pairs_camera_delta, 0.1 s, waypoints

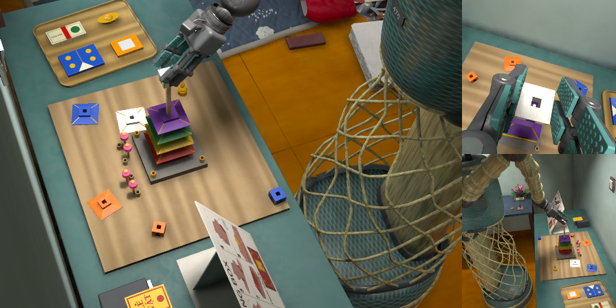R -137 -186 1472, -68 60 42, -39 -78 49, 38. Camera 1478, 7 -55 -83

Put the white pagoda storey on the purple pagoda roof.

position x=-3 y=+2 z=+6 rotation rx=-0.1 ry=-0.2 rz=-0.6 grip=-3
